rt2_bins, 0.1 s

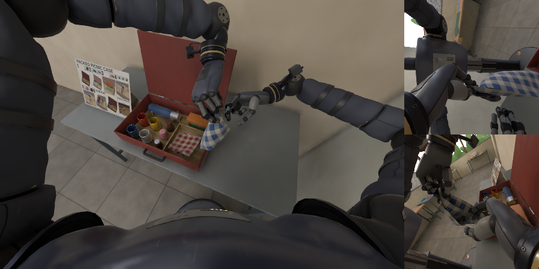R 398 -130 365, -73 55 -41, 60 80 0, 24, tips 15 27 124, 24 66 125, 6 67 125, -10 40 66, -22 39 60. L 362 -56 428, -39 -43 -82, 74 -67 0, 0, tips 12 -41 124, 23 -46 124, 7 -53 126, -10 -43 56, -22 -42 51. Base. Head -3 58. Camera 119 -4 726, 53 -3 -85, -5 -100 0

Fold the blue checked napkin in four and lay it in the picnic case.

0 125 129 129 128 128 125 188 128 128 128 128 128 128 128 128 128 128 128 128 128 128 128 128 128 128 128 128 128 255 128 128 128 128 128 128 128 128 128 128 128 128 128 128 128 128 128 128 128 128
